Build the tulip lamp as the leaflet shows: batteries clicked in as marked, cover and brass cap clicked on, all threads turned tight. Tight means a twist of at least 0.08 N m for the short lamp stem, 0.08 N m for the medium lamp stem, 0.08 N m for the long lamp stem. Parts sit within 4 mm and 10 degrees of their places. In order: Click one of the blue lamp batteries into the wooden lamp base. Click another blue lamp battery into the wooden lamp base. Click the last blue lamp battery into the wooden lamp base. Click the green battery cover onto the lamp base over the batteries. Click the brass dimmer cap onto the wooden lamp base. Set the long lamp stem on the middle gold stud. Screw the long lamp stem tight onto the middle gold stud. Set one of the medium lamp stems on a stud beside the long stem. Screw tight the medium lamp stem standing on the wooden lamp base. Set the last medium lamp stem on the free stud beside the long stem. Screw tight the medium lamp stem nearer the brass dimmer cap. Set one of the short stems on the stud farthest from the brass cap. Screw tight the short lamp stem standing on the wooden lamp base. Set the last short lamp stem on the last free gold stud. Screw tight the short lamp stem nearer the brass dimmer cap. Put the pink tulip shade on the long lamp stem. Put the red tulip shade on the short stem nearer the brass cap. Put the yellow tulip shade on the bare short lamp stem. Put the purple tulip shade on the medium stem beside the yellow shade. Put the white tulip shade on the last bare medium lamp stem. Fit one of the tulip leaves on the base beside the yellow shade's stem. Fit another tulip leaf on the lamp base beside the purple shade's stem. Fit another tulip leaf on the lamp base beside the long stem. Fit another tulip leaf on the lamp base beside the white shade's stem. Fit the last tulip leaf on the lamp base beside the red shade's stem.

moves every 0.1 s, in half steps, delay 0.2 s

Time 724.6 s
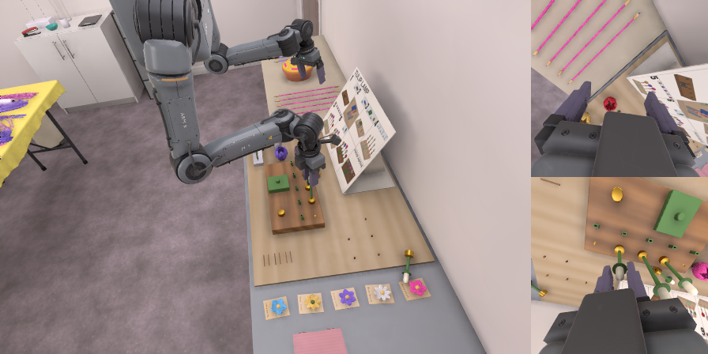C547 R508697424500600500432500574026e426640400 L523680553517599503568490427094e429641547

R500500500500388500500
R501500498502386501500
R499500502502386501500
R500500503500386500500
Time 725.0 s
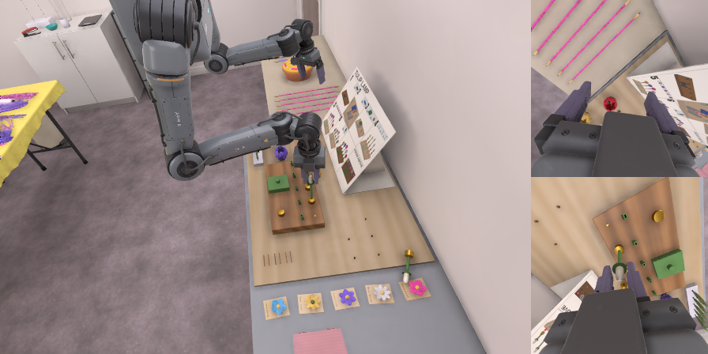C547 R508697424500600500400500495026e421639405 L523680553517599503568490427094e429641547

R500500500500386500500
R501500498500388500500
R500500500500388500500
R500500500500386500500
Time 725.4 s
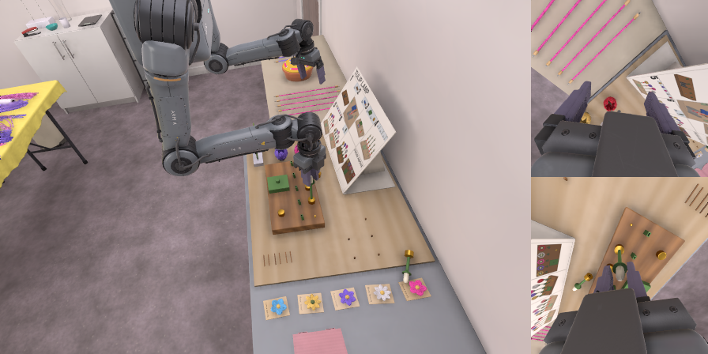C547 R508697424500600500432500427026e419639407 L523680553517599503568490427094e429641547

R500500500500386500500
R500500500502386501500
R500500500502388501500
R502500501500388500500
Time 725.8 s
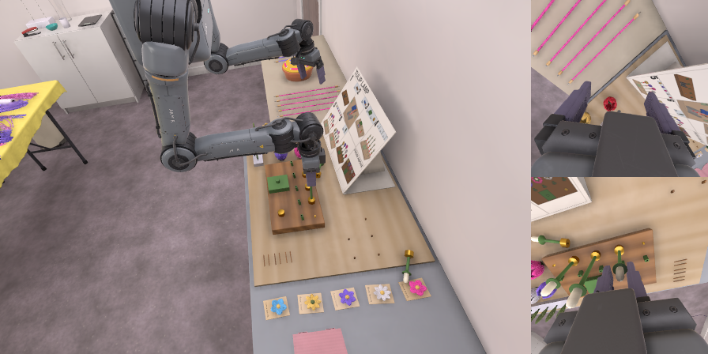C547 R508697424500600500524500403026e418639413 L523680553517599503568490427094e429641547

R500500500500386500500
R501500498500386500500
R500500500500412500473e514502521
R500500500500460500500
